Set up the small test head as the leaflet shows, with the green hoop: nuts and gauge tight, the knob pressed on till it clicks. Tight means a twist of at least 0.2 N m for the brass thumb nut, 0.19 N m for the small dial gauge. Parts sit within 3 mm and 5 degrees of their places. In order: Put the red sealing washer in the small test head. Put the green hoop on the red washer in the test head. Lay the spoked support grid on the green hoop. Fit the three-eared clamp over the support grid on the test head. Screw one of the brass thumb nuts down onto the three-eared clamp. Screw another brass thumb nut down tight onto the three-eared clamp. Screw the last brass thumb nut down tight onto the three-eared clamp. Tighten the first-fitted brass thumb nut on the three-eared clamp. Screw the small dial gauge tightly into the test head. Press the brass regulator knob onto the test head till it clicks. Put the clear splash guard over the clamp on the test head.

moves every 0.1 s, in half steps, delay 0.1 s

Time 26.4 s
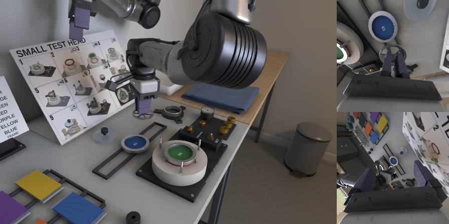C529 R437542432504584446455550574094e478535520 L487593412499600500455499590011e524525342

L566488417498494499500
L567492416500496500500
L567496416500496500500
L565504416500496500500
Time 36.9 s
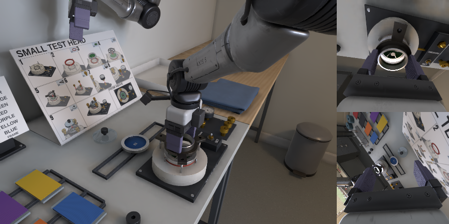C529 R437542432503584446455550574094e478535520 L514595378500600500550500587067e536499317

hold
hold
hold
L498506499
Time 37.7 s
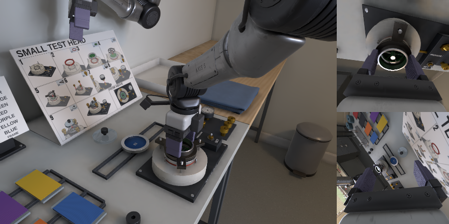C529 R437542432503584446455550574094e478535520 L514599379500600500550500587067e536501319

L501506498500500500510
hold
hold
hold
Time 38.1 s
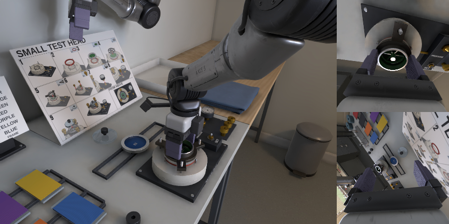C529 R437542432503584446455550574094e478535520 L514600378500600500550500587074e536502319

hold
hold
L500472503500492500500
L507444510500480500462
L531436532500458500500
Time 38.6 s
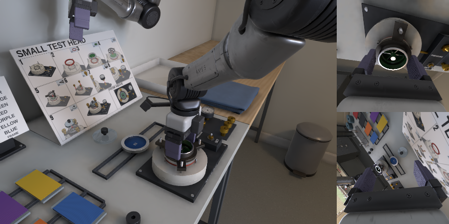C529 R437542432503584446455550574094e478535520 L514598379500600500548500588077e537501319

L556448561500436500500e543508513
L573466582500422500500
L575482586500420500500
L578496585500422500500
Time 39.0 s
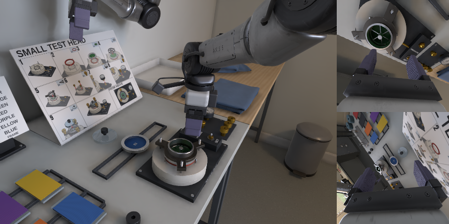C529 R437542432504584446455550574094e478535520 L524587389500600500509500600069e545502321

L578506585500422500500
L578516585500420500500e589534581
L577524584500420500500e588526585
L572538580500422500500e586520591
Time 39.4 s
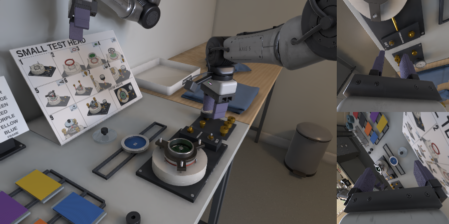C529 R437542432504584446455550574094e477535519 L540588407500600500453500588039e564510336

L564550572500428500500e576514591
L540554546502446501500e546512568
L518550519502468501500
L503532502
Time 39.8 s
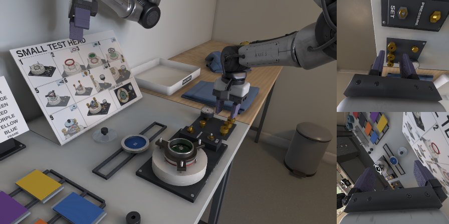C529 R437542432504584446455550574094e477535519 L553597422500600500416500555039e578513354

hold
L500500500500500500500
hold
L500502500
L500518500
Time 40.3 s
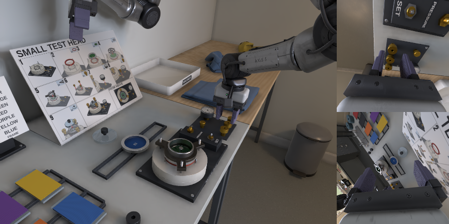C529 R437542432503584446455550574094e478535520 L553601422500600500413500550039e579514356

L500534500
L500544500
L500542500
L498534499
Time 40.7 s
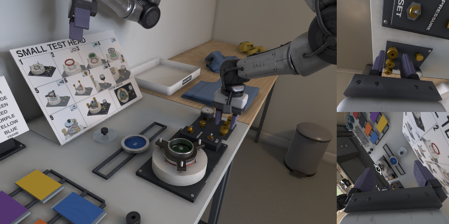C529 R437542432503584446455550574094e478535520 L553607422500600500413500550039e578516358

L500522500
hold
L500502500
hold
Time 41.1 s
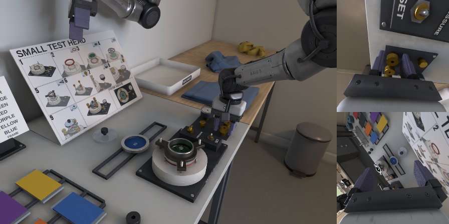C529 R437542432503584446455550574094e478535520 L553612422500600500413500550039e577518360

L500500500500500500476
hold
hold
hold
hold
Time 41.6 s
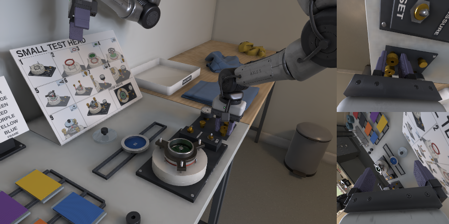C529 R437542432503584446455550574094e478535520 L553612422500600500413500550027e577518360

hold
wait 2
L500476500e500494487
L497452498500496500500
L489430484500486500500
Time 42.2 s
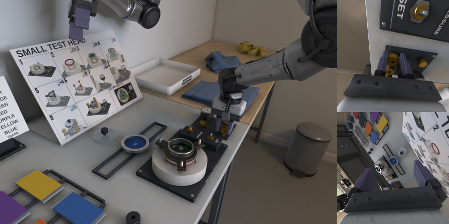C529 R437542432503584446455550574094e478535520 L553611422500600500413500550026e577518359

L480420470500474500500
L465424453500470500500e508460450
L455438440500470500500
L445452430500468500500
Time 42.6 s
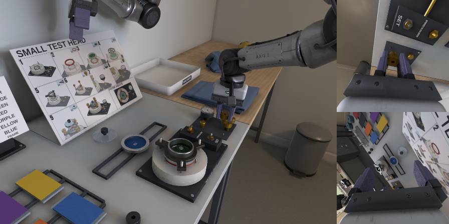C529 R437542432503584446455550574094e478535520 L550597418500600500408500539026e580510351

L445460425500468500500
L444470422500470500500
L441476422499470502500e470472444
L441486422499470502500
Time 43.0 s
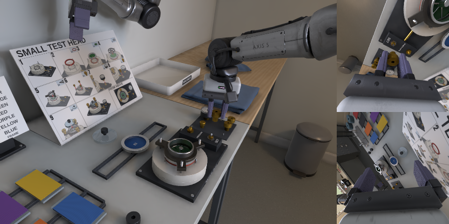C529 R437542432503584446455550574094e478535520 L538587401500600501401500514026e577503339

L445496427500472500500
L464514452500480500500
L484528478
L500524497
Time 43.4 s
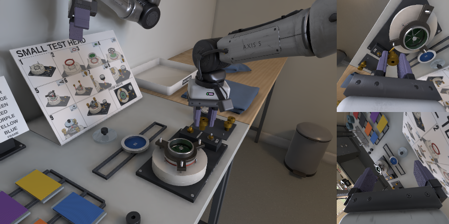C529 R437542432503584446455550574094e477535519 L527586387500600500400500495026e571499331

L500510500500500500500
hold
hold
L502512501
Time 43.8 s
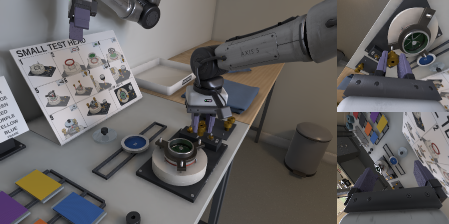C529 R437542432503584446455550574094e477535519 L527589386500600500400500494026e571500332

L502522501
L500522500
L500516500
L500512500
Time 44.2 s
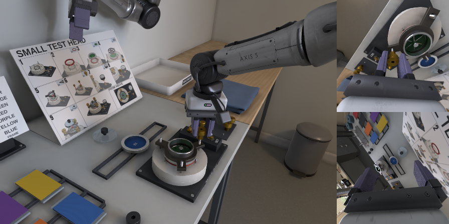C529 R437542432503584446455550574094e477535519 L527592386500600500400500494026e571502334

L500510500
L500510500
L500508500
hold
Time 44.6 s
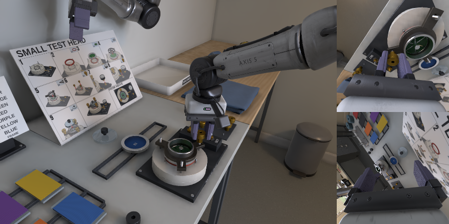C529 R437542432503584446455550574094e477535519 L527595386500600500400500494026e571503335

hold
L499502502500544500500e467500477
L499502502500590500500
L499502502500612500500
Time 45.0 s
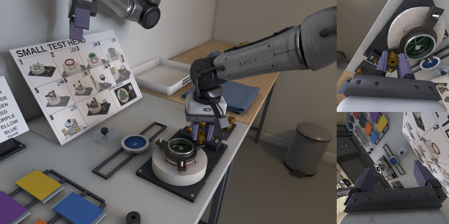C529 R437542432504584446455550574094e477535519 L527595386500600500400500505026e569503333

L500502500500614500500
L500502500500614500500e439500471
L500502500500614500500
L500502500500616500500
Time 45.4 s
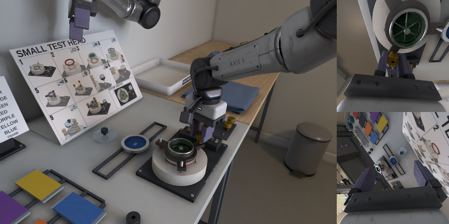C529 R437542432503584446455550574094e477535519 L527595386500600500435500576026e557503326

L498502499499616502500
L500502497500614500500
L500502497500614500500
L500502497499614502500e453500489
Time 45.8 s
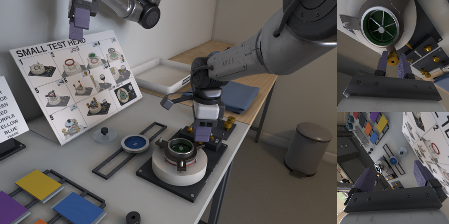C529 R437542432503584446455550574094e477535519 L527595386500600500502500600026e547502322

L500502497499614502500
L498502496500614500500
L498502496499614502500
L497502498499614502500
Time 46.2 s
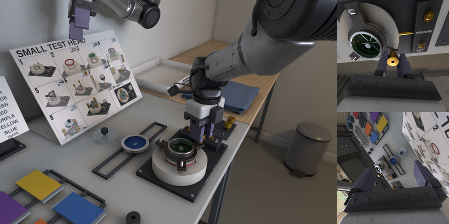C529 R437542432503584446455550574094e477535519 L527595386500600501580500559026e538502320

L497502498499614502500
L497502498499616502500
L497502498499616502500e453502499
L497502498499614502500
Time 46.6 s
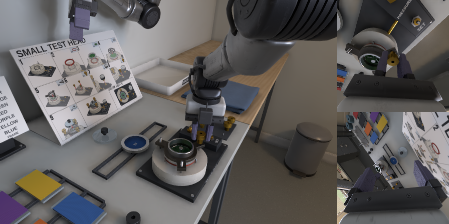C529 R437542432503584446455550574094e478535520 L527595386500600500598500481026e531502319

L496502499499614502500
L496502499499614502500
L496502499499614502500
L496502499500614500500
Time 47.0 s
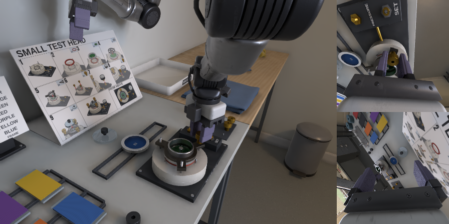C529 R437542432503584446455550574094e478535519 L527595386500600500553500415026e521503319

L496502499502614501500e443502509
L496502499500612503500e453502509
L497502500500614500500e478502506
L497502500500614500500e499500502
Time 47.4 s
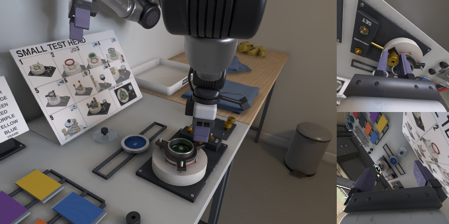C529 R437542432503584446455550574094e478535519 L527595386500600500474500403026e511503321

L497502500502614501500e496500502
L497502500502614501500e488502503
L497502500500606500510
L497502500500568500505
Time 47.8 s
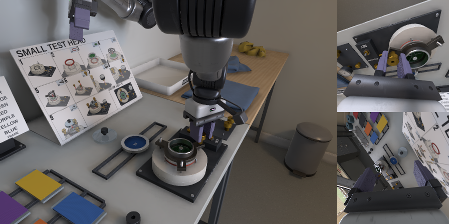C529 R437542432503584446455550574094e478535520 L527595386500600500417500445026e510503321

hold
L497502500500504500500
hold
hold
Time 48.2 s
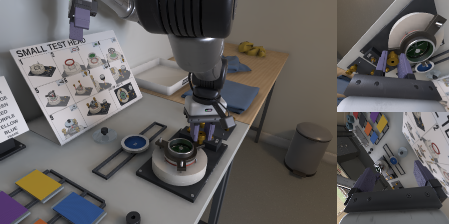C529 R437542432503584446455550574094e477535519 L527596386500600499402500482031e506504322

L502500501502492501500
L502500501502454501500
L502500501500412500500
L501500498500390500500
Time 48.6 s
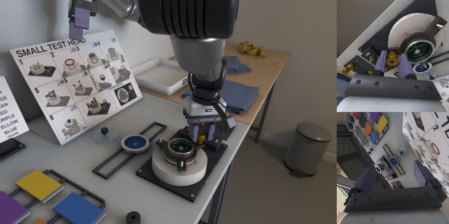C529 R437542432503584446455550574094e477535519 L527596387499600500405500470031e508504321

L498500499500388500500
L498498499500388500500
L500500500500386500500
L500500500500386500500
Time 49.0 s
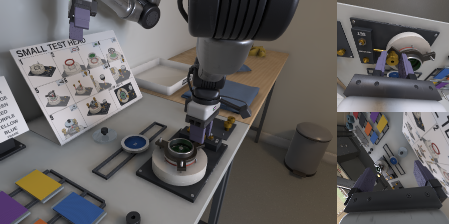C529 R437542432503584446455550574094e477535519 L527596386500600500455500410031e519503319

L500500500502388501500
L500500500502388501500
L501500498500386500500
L501500498500386500500
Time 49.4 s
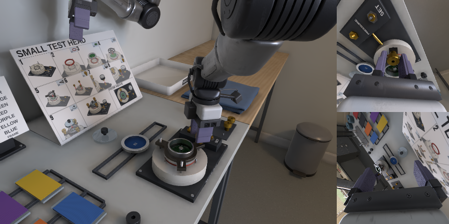C529 R437542432503584446455550574094e477535520 L527596386500600501535501406031e529503319

L500500500500388500500
L500500500500388500500
L500500500500386500500
L500500500500386500500
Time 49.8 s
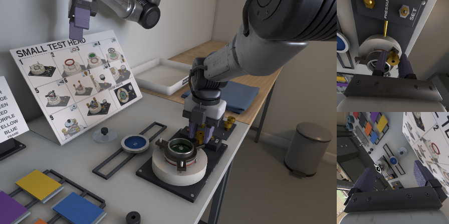C529 R437542432504584446455550574094e477535519 L527596386500600500593500462031e537502320

L502500501500388500500e534500508
L502500501500388500500
L500500500500388500500
L500500500500386500500
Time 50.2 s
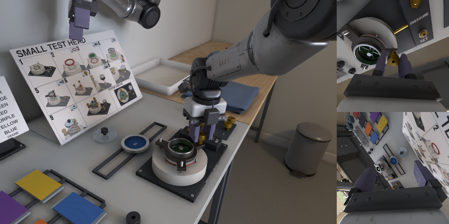C529 R437542432503584446455550574094e478535520 L527596386500600500591500542031e545502321

L500500500500386500500
L502500501500388500500
L500500500500388500500
L499500502500388500500e549502525
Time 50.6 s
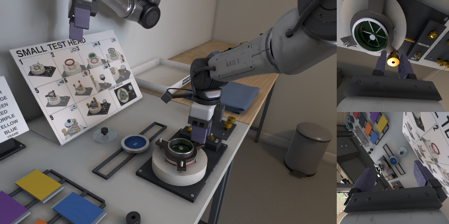C529 R437542432504584446455550574094e478535520 L527596386500600500531500595031e555503325

L499500502500386500500
L500500500500386500500
L502500501500388500500
L500500500500388500500e565504553
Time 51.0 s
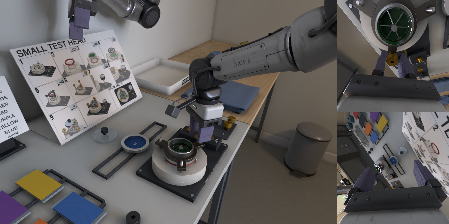C529 R437542432503584446455550574094e478535520 L527596386500600500451500587031e566503331

L499500502500388500500
L499500502500388500500e568506572
L502500501499394502484
L501500498499432502500
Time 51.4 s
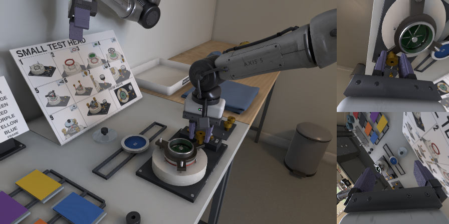C529 R437542432504584446455550574094e478535520 L527595386500600501403500524031e581504344

hold
hold
hold
hold
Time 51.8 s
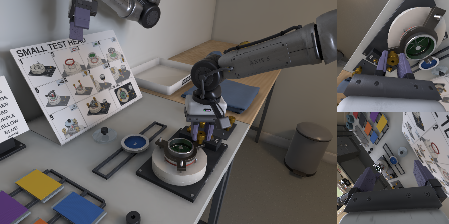C529 R437542432503584446455550574094e478535520 L527596387500600500400500494025e586504352

L498500499500546500500e467500457
L498500499500592500500
L498500499500614500500
L498500499499614502500e425494427
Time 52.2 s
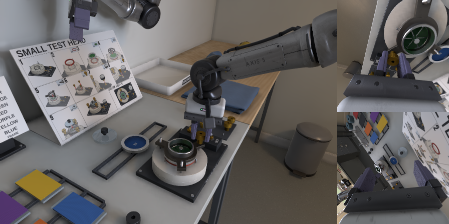C529 R437542432503584446455550574094e478535520 L527596387500600501406500534025e581504344

L498500499499616502500
L498500499500616500500
L497500498500614500500
L497500498500614500500
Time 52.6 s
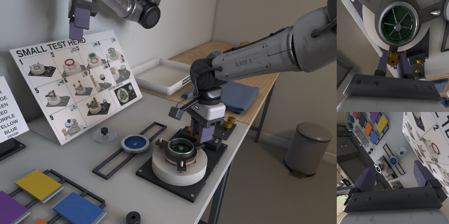C529 R437542432503584446455550574094e478535519 L528596386500600500461500592025e566503331

L497500498499614502500
L497500498499614502500
L497500498500616500500
L497500498500616500500
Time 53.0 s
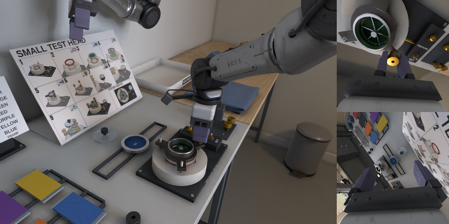C529 R437542432503584446455550574094e478535520 L528596386500600500541500591025e555503325

L496500499500614500500
L496500499500614500500e448500485
L497500500500616500500
L497500500500616500500
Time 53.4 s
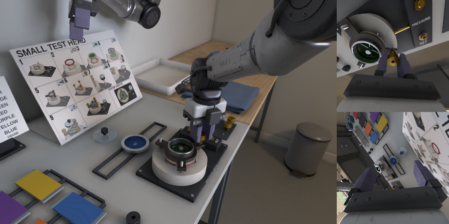C529 R437542432503584446455550574094e478535520 L527596386500600500595500533025e545503321

L497500500500616500500
L497500500500614500500
L497500500500614500500
L497500500500614500500
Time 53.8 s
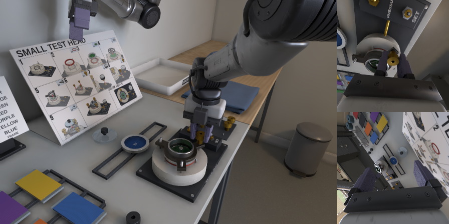C529 R437542432503584446455550574094e478535520 L527596386500600500588500453025e536503320

L497500500500614500500
L497500500500614500500
L497500500500614500500e453500499
L498500499500614500500
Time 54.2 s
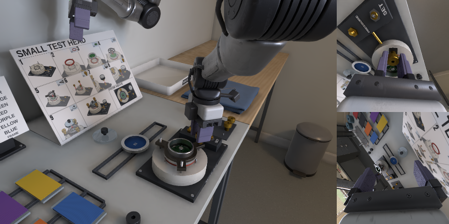C529 R437542432503584446455550574094e478535520 L527596386500600500525500403025e529503319

L498500499500614500500
L498500499500614500500
L498500499500612500500
L498500499500612500500
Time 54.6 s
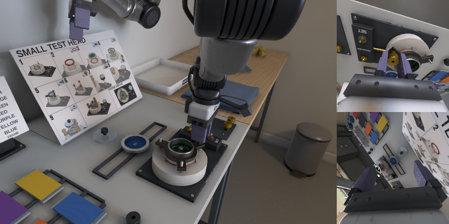C529 R437542432503584446455550574094e478535520 L527596386500600500446500416025e519503320

L498500499500614500500
L498500499500606500510e439504514
L498500499500568500505
L498500499500526500500
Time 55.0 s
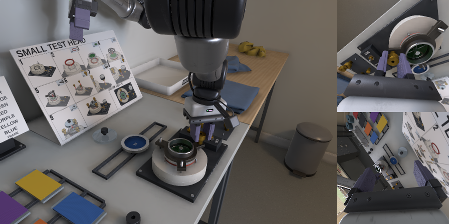C529 R437542432503584446455550574094e478535520 L527596387500600500403500477025e508504322

hold
hold
hold
hold
